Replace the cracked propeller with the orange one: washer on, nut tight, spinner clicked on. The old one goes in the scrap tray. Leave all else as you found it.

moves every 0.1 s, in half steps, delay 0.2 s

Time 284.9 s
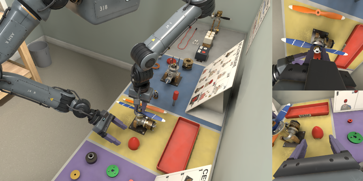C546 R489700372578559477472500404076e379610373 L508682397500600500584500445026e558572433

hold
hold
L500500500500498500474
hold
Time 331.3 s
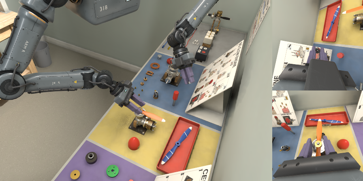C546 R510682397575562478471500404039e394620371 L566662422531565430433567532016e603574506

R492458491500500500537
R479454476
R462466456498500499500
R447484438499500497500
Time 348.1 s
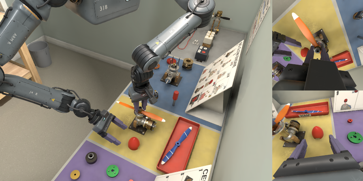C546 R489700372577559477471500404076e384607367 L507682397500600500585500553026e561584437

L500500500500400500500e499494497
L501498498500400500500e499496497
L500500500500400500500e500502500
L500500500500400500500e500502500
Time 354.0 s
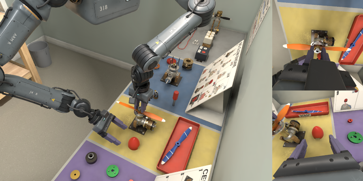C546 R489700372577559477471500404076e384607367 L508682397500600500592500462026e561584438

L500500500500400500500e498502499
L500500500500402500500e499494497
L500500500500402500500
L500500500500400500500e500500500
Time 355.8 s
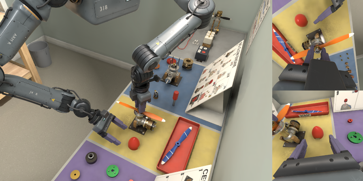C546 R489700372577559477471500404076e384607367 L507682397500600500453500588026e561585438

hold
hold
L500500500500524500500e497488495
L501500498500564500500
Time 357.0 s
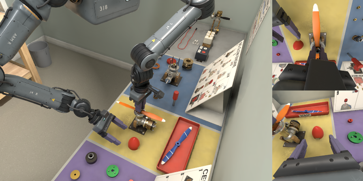C546 R489700372577559477471500404076e384607367 L507682398500600500577500564016e558573434

L501500498498600499500e500502500
L501500498498600499500e500498500
L501500498500600500500e500500500
L501500498500600500500e500502500
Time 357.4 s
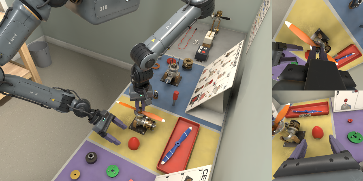C546 R489700372577559477471500404076e384607367 L508682398500600500600500493016e558573433

L501500498500600500500e500500500
L501500498500600500500e500502500
L501500498500600500500e500498500
L501500498500600500500e500498500
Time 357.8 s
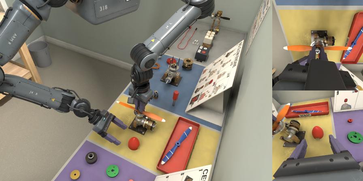C546 R489700372577559477471500404076e384607367 L508682398500600500567500426016e558573433

L501500498500600500500e500502500
L501500498500598500500e500500500
L499500497500600500500
L499500497500600500500
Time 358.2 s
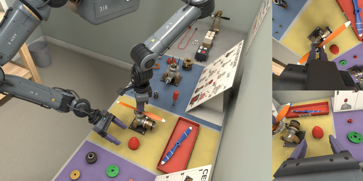C546 R489700372577559477471500404076e384607367 L508682398500600500498500400016e558573433

L501500498500576500500
L501500498500536500500
L501500498500510500500
hold
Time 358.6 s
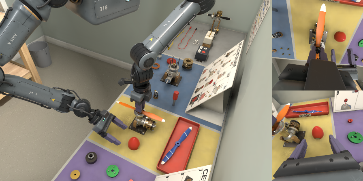C546 R489700372577559477471500404076e384607367 L508682398500600500447500415016e555568432

hold
L501500498500498500510
hold
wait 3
L500500500
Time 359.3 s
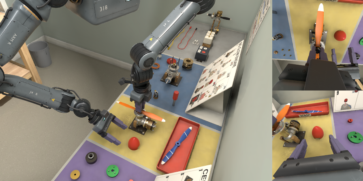C546 R489700372577559477471500404076e384607367 L508682398500600500446500416016e555567432

L499500502500478500500
L499500502500436500500
L500500500500408500500
L500500500500402500500
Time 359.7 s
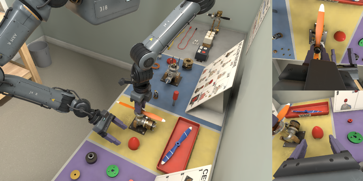C546 R489700372577559477471500404076e384607367 L508682397500600500458500409026e557570432

L500500500500402500500
L498500499500400500500
L500500500500400500500
L500500500500400500500
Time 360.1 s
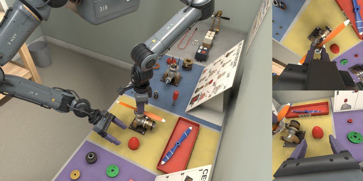C546 R489700372577559477471500404076e384607367 L507682397500600500531500405026e560577435

L500500500500400500500
L500500500500400500500e505526510
L500502500500402500500e499508502
L500502500501402498500e498500499
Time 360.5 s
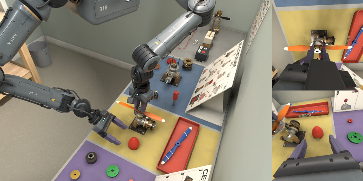C546 R489700372577559477471500404076e384607367 L508682397499600500588501453026e562584438

L500500500499400497500e498500499
L500500500498400499500e499494497
L500500500500400500500
L500500500500400500500e500500500
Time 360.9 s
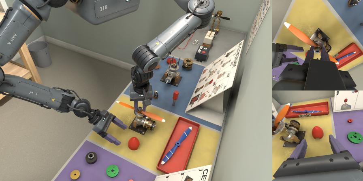C546 R489700372577559477471500404076e384607367 L507682397500600500596500527026e561584437

L499500502500400500500e500498500
L500498500500402500500e499494497
L500500500500400500500e498504499
L500500500500400500500e500500500
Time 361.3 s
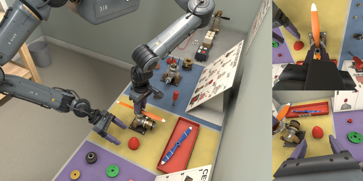C546 R489700372577559477471500404076e384607367 L508682397500600500551500586026e561584437

L500500500500400500500e500500500
L501500498500400500500e499496497
L500502500500424500500
L500500500500464500500
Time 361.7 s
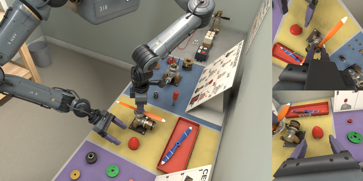C546 R489700372577559477471500404076e384607367 L508682397500600500477500597026e561584437

hold
hold
L500500500500502500474
hold
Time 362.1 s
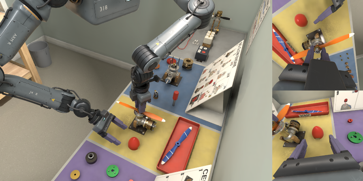C546 R489700372577559477471500404076e384607367 L508682397500600500453500588026e561585438

L500500500500500500500
hold
hold
hold
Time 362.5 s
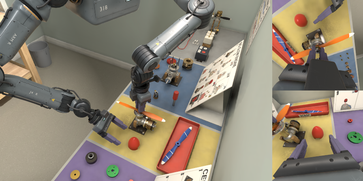C546 R489700372577559477471500404076e384607367 L507682398500600500454500589016e561585438

L500500500500522500500
L501500498500562500500e495472490
L501500498500590500500
L501500498500600500500
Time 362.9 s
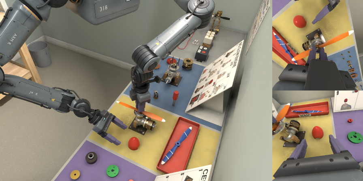C546 R489700372577559477471500404076e384607367 L507682398500600500474500597016e561582437

L501500498500600500500
L501500498500598500500
L501500498500600500500
L501500498500600500500e492480493
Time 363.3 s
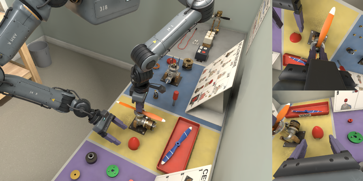C546 R489700372577559477471500404076e384607367 L507682398500600500547500588016e559576434

L501500498500600500500e500492500
L501500498500600500500e500496500
L501500498500600500500e500502500
L501500498500600500500e500498500
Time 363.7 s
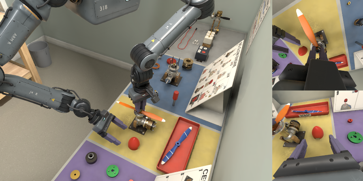C546 R489700372577559477471500404076e384607367 L508682398500600500595500531016e558573433

L501500498500598500500e500502500
L501500498500600500500e500504500
L501500498500600500500e500498500
L501500498500598500500e500500500
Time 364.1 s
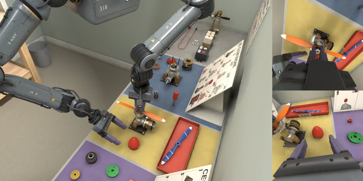C546 R489700372577559477471500404076e384607367 L508683398500600500590500457016e558573433

L501500498500584500500e500500500
L501500498500562500500
L501500498500548500500e500496500
L501500498500542500500e505506504
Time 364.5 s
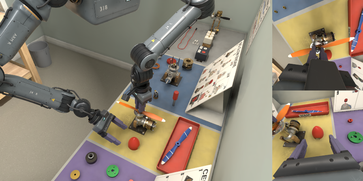C546 R489700372577559477471500404076e384607367 L508683398500600500549500413016e558572433

L501500498500542500500
L501500498500542500500
L501500498500532500500
L501500498500518500500
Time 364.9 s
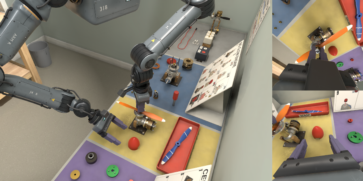C546 R489700372577559477471500404076e384607367 L507683398500600500520500402017e558572433

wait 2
L501500498498502499511
hold
L501500498500502500500
hold
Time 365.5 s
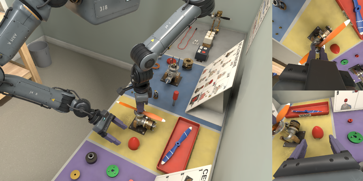C546 R489700372577559477471500404076e384607367 L507683398500600500513500401017e557571433

hold
hold
R503500499 L501496503
R515506494 L506478502498500499500
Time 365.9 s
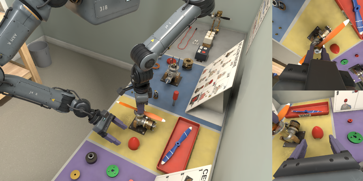C546 R489700372577559477471500404076e384607367 L507683397500600500512500401028e557571433

R529512491 L515462505496498499500
R540516488498500499500 L539460511486492497500
R544518488 L560466516475486498500
R546522488 L564476517473486497500
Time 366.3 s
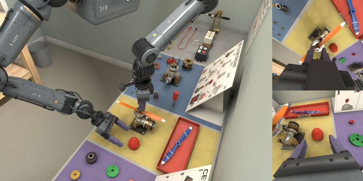C546 R494702370577559477471500404076e388610367 L512676398501600495514495401028e563566436

R544522488 L556486517475490498500
R534520488 L540492512482492498500
R526516492 L531496508488494498500
R512510496 L515498505494496500500
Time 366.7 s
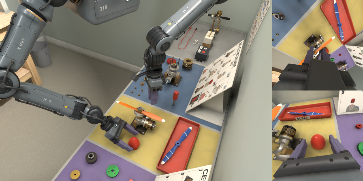C546 R504707368577559477471500404076e395616367 L524672402504597477523477405028e576562445

R504504499
hold
R498500499500500500460
R500498500500500500460
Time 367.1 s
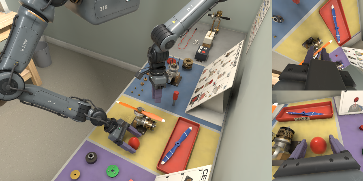C546 R505708367577559477471499404076e396617367 L526672403504597474524474407028e578562447

R500500500500500500460
hold
R500500500500500500460
R500500500500500500460
R500500500500500500490
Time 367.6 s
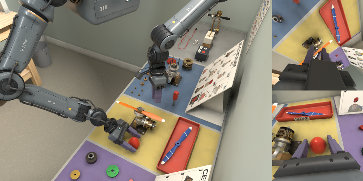C546 R505708367577559477471499404054e396617367 L526672403504597475524474406028e578562447

R500500500500500500490
R500500500500500500490
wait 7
L502500501
hold
hold
hold
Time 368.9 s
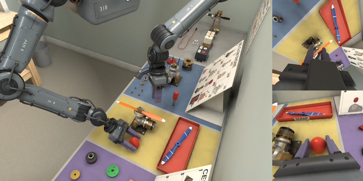C546 R505708367577559477471499404054e396617367 L526672403504597475524474406028e578562447

R500480500 L518496504492496499500
R500456500 L539492511484492499500
R500436500 L556490517478490497500
R502424501 L566488518473488497500
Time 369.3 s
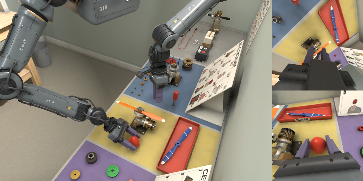C546 R505703367577559477471499404054e394615366 L530671404505595469527469409028e582562451

R501412503 L571486520472486497500e562514591
R503406510 L573484521469484498500e570534617
R506414532 L573486522469486498500e564548642
R513428555 L574486525470486496500e549552654
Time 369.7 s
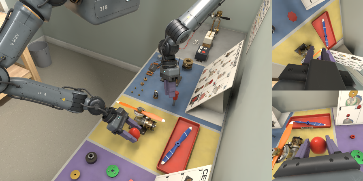C546 R505685368577559476471499404054e389605362 L545668408512586450535450421028e595565471

R519456576 L572486524472486497500e532540644
R519482587 L565486520473486497500e516524615
R518496584 L554488516478490497500
R514504572 L537490510484494499500
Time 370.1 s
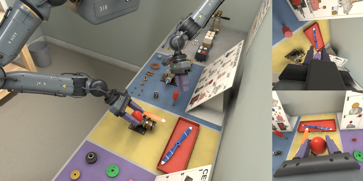C546 R509674383577559477471500404054e390609364 L561665413520574435542434438028e603573501

R510508552 L518494502490496499500
R507510536 L506498500
R505508516
R503504505
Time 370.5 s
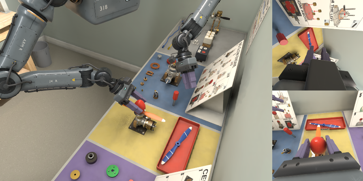C546 R511675396577559477471500404054e394619370 L566663415523568431543429444028e603574508

R500500500
hold
R500502500
R500514500
R500528500
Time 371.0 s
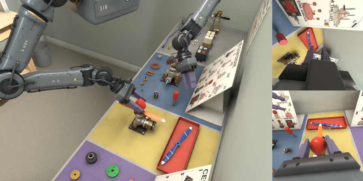C546 R511676396577559477471499404054e394619371 L566663415523568431543429444028e603574508

R500534500
R500530500
R500516500
hold
